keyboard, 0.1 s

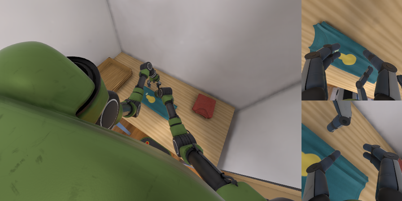R 114 798 501, 33 72 61, 88 -48 8, 55, tips 0 -37 145, 12 35 146, -12 36 147. L 29 809 569, -3 100 0, 99 3 -13, 55, tips 0 37 145, 12 -36 147, -12 -35 147. Base. Camera 918, 0 89 45, 100 0 0

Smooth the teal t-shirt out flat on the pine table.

R> a4 f4 s6 k1 e3 j3 L> d5 f3 s3 e2
